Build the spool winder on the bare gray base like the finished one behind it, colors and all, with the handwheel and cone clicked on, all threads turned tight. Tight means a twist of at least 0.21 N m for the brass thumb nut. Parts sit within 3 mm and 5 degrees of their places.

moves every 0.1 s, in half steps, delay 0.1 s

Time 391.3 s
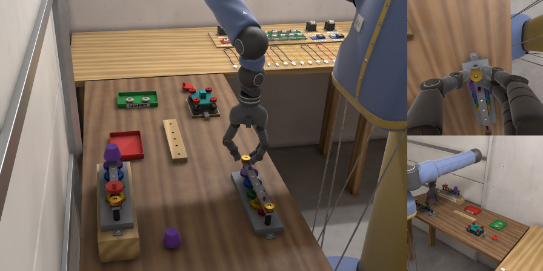C530 R537708575500600500600500503025t500475677i515522678m485523678e493570658

R503498498502406499500
R503498498502404499500
R502498496500404500500e505484492
R503498498500404500500
R504498499500404500500
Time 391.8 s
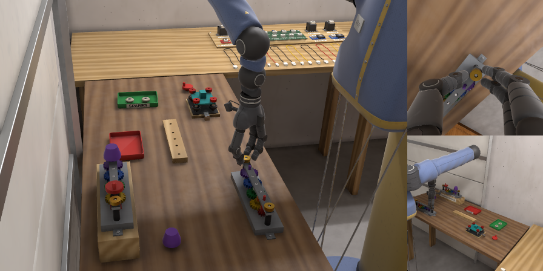C530 R538708574500600500560500580027t500474677i515524678m485524678e494565654

R505498497500404500500e504484495
R505496497500406500500
R503496498500406500500e508478490
R504500499500414500500
R503502498500448500500
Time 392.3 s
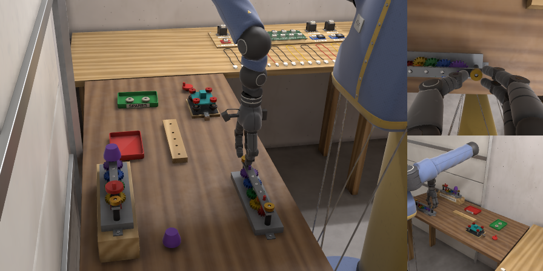C530 R538708574500600500474500597027t500474677i515524678m485524678e496559651

R502504499
hold
hold
Rt500506500i500494500m500494500
R503502501
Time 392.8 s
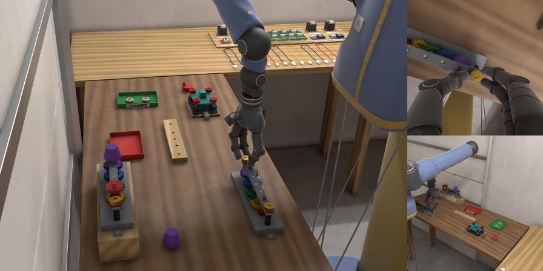C530 R539709574500600499453500588027t500474677i515524678m485524678e496558651

Rm500494500
Rt500505498i500497498m500497498
Rt500513495i500490496m500490496
Rt500520490i500485493m500485493
Rt500523489i500482493m500483493
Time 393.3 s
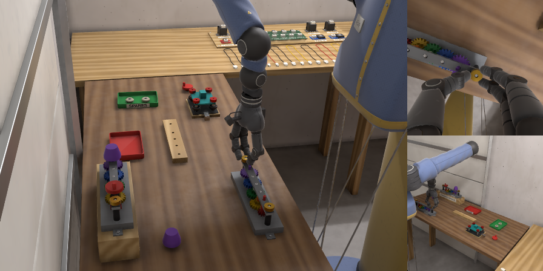C530 R539709574500600499453501588016t500480676i515519678m485518678e496559651

Rt500527486i500479491m500480491
Rt500529485i500477490m500478490
Rt500530484i500476489m500477489
R502500499500504500500t500531484i500475489m500476489
R502500499500510500500
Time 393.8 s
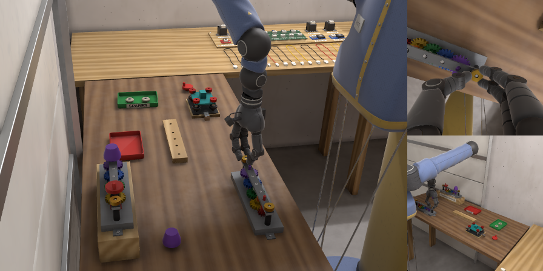C530 R539709574500600499453500588013t500482675i515518677m485516677e496559651

R502498499501516502500
R502498499503524501500
R502498499500536500500
R500500500500560500500e494514516
R500500500500580500500
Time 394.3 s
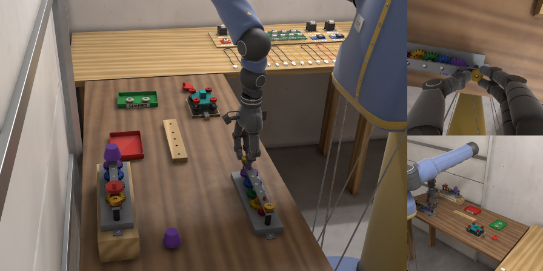C530 R538709574500600499476501597013t500482675i515517677m485516677e495560651

R500500500501588502500
R501500502501590502500e493520514
R501500502500592500500
R501500502500588500500e496518512
R503500501500572500500t500530485i500477490
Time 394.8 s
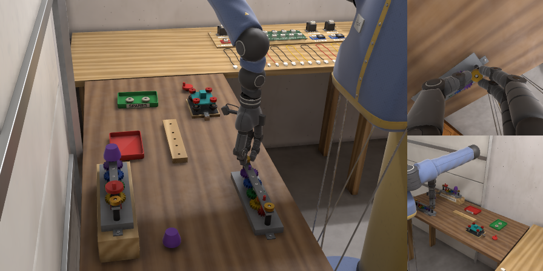C530 R538709574500600499553500585013t500482675i515517677m485517677e494565655

R504498499501552502500
R504498499501530502500
Rt500530485i500479491m500476490
hold
hold
R504500499500544500500t500528485i500480491m500477490
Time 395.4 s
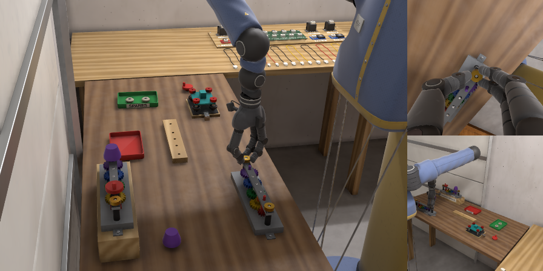C530 R537709574499600500576501565013t500481675i515516677m485518677e494567655

R504500502500584500500e493522519
R506498501500570500500
R507498496500532500500t500530485i500484493m500472489
R507498493500510500500
Rt500529485i500488495m500471488
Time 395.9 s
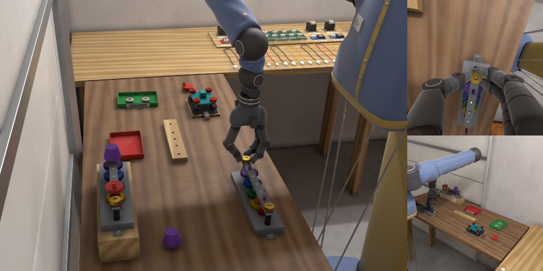C530 R537709575500600500596500528012t500481675i515511675m485520678e493570657

Rt500526487i500490495m500474489
Rt500512495i500495498m500488496
Rt500499500i500501500m500500501
Rt500498500i500502500m500501500
Rt500498500i500503500m500503500
Rt500497500i500504500m500504500
R505498492t500490500i500516501m500510500
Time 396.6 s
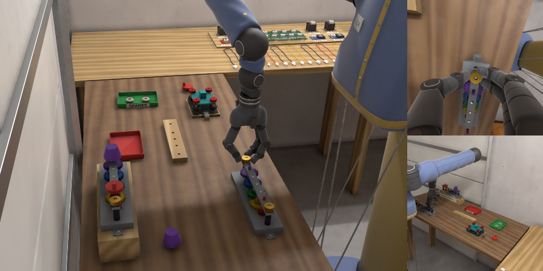C530 R537709575500600500596500527018t500478676i515513676m485523678e493570657

Rt500479500i500528501m500517500
Rt500476501i500535500m500521500
Rt500484501i500522501m500515500
Ri500509501
Ri500499501
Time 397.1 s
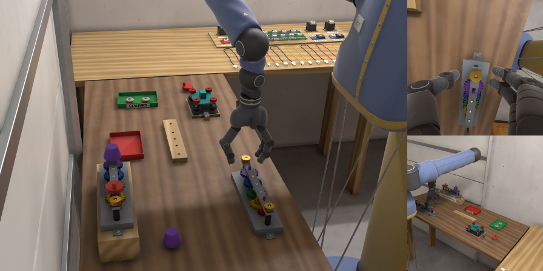C530 R538709575500600500596500527070t500454677i515548677m485544678e493570657

hold
R499498510
R495496525
R486494552
R478494579e503490596
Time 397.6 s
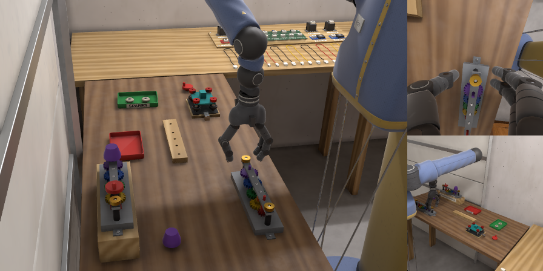C530 R536709579500600500596500527070t500453677i515546678m485546678e493570660

R472492600500502500500e509488620
R468490612e516490635
R465490618e525490648
R466490620500502500500e536492646
R468492619e545494645
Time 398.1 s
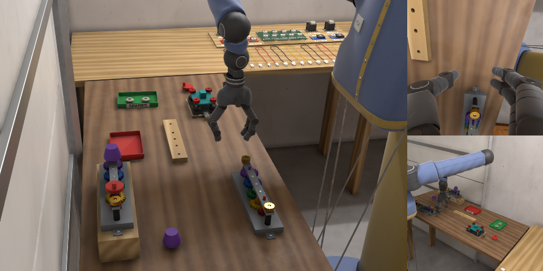C530 R527707608500600499597500526070t500453677i515546678m485546678e496567693

R465490618503502501500
R465492618
R465490618e569502642
R466492620502502499500e577502636
R467490617e581502624
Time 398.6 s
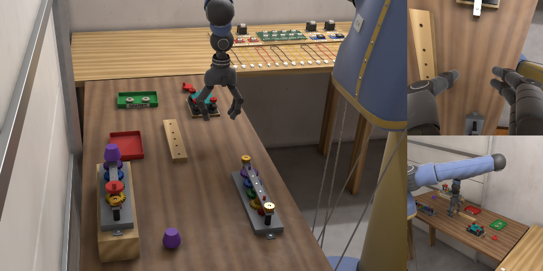C530 R517705641500600499597500525070t500453677i515546678m485546678e512566732

R467490617501502502500e587510618
R464490617501502502500e590516608
R465492618e591520598
R465492618503502501500e590522590
R463492619e590526582
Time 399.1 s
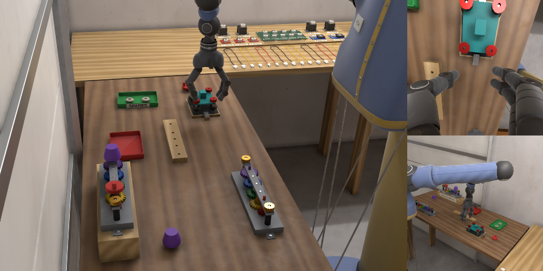C530 R507704674500600499597500523070t500453677i515546678m485546678e536568764

R463496619503502501500e588530576
R464498617e586554573
R464500617503502501500e580574565
R466504620
R465508618503502501500
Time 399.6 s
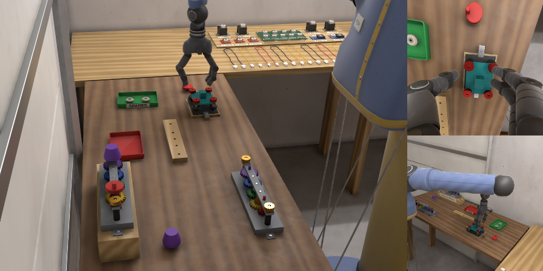C530 R497704707501600499598500522070t500453677i515546678m485546678e560581784

R466520608
R470536596504502502500
R475540579
R480536561
R487532539
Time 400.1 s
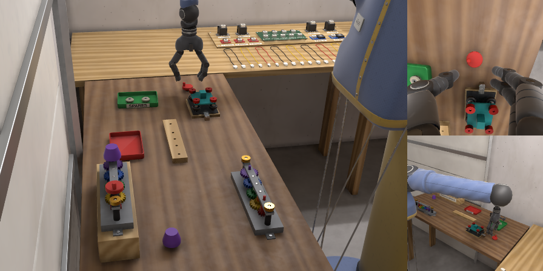C530 R488712734501600499598499521070t500453677i515546678m485546678e572589791

R494526516
R499516503
hold
hold
hold
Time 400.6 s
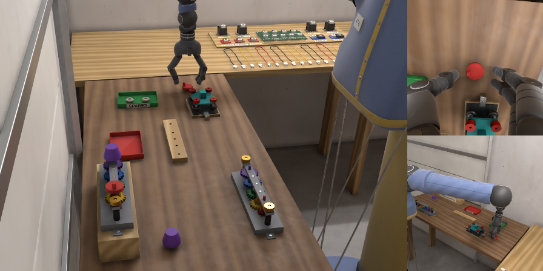C530 R487718738500600500598500520070t500453677i515546678m485546678e572590791

hold
hold
R501496497
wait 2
R502508499t500502500i500498500m500498500e497516499
R502520499t500505500i500495500m500495500e498524501
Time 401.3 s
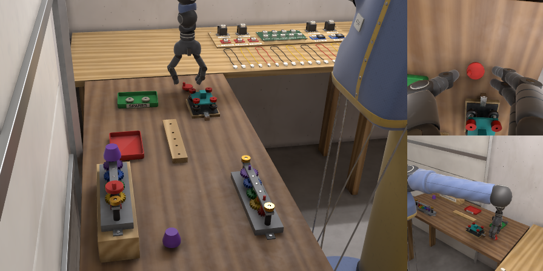C530 R487718738500600500598500521070t500453677i515546678m485546678e572590791

R502526499
R501522497t500505500i500495500m500495500
R501514497t500505500i500495500m500495500
R503508498t500505500i500495500m500495500
R503502498t500505500i500495500m500495500
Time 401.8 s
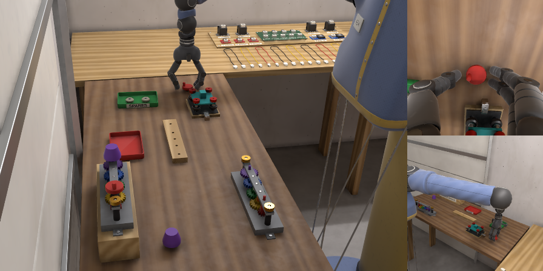C530 R486724738500600500598500521058t500459677i515540678m485540678e570594791

Rt500506500i500495500m500495500
Rt500506500i500495500m500494500
Rt500506500i500495500m500494500
Rt500506500i500495500m500494500
Rt500506500i500495500m500494500
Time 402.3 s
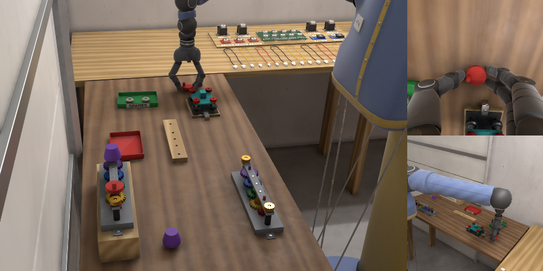C530 R487725738500600500598500521042t500468677i515533678m485532678e570594791

Rt500502500i500499500m500499500
Rt500516494i500488496m500488496
Rt500531486i500476491m500476491
Rt500541479i500467487m500467487
Rt500539480
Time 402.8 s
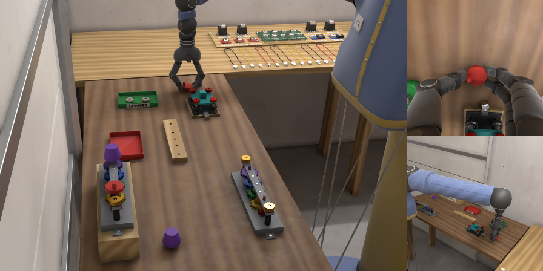C530 R486725738500600500598500520035t500472676i515530678m485529678e570594791

R502486499i500467487m500467487
R503474498
R505456492
R508440483
R514432455
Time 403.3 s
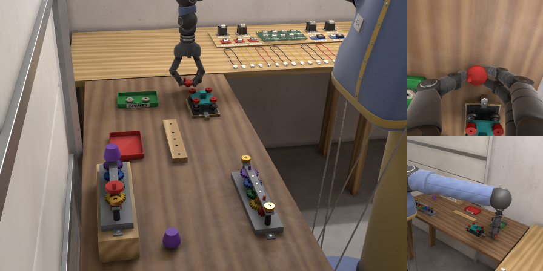C530 R487718737500600500598500520034t500473675i515530678m485529678e572593791

R521434429
R526440411e476480489
R526448404e465476482
R530462399499500498500e460482479
R530478397e451484472
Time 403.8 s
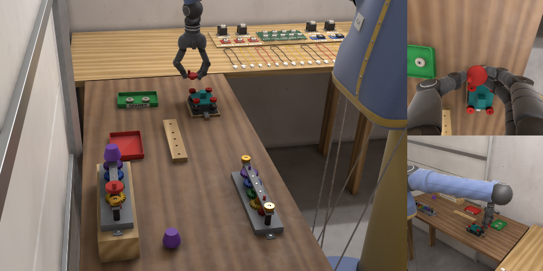C530 R493703716499600501598501520034t500473675i515530678m485529678e568589789

R532488395e445486467
R531492394e439484461
R533496393e437488458
R531494394e434488454
R533496393e431490445
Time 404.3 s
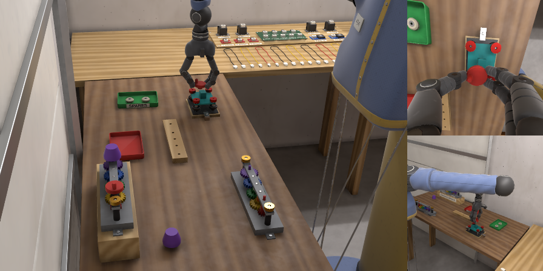C530 R501701688500600500598500520034t500473675i515530678m485529678e552584779

R533496393e429488439
R531496394e430492436
R531492394e430490433
R534494394e430492426
R532496395e431494421
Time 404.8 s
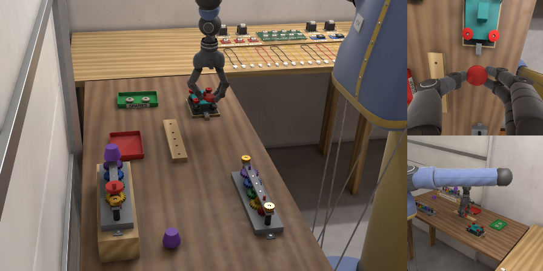C530 R509700659500600500598500520034t500473675i515530678m485529678e530580761

R531496394e432496411
R530494392e434496407
R531494394e439498403
R534496394e444502403
R534496394e448502395
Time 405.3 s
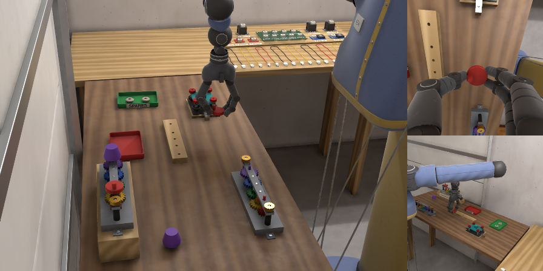C530 R516700633500600500598500520034t500473675i515530678m485529678e510577733

R531494394e453500395
R531494394e459502393
R531496394e464504390
R532496395e470504388
R531494394e476498387
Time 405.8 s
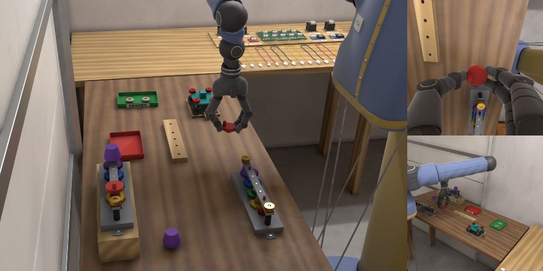C530 R525699602500600500598500520034t500473675i515530678m485529678e497576701

R531496394e485470378
R531496394e492466378
R532494395e495486391
R532494395e499502396
R532496395e501508399
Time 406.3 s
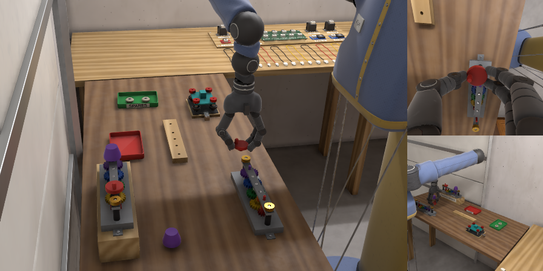C530 R534698573500600500598500520034t500473675i515530678m485529678e493571666

R531496394e505510399
R530496392e512510397
R531496394e515508399
R532496395
R531496398e526488404
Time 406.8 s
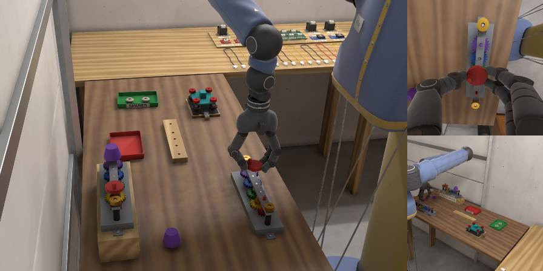C530 R542698544501600500598499520034t500473675i515530678m485529678e495572636

R527502413e531470413
R520506432e526482433
R513514461t500537482i500466487e514506460
R506522484
R502516496
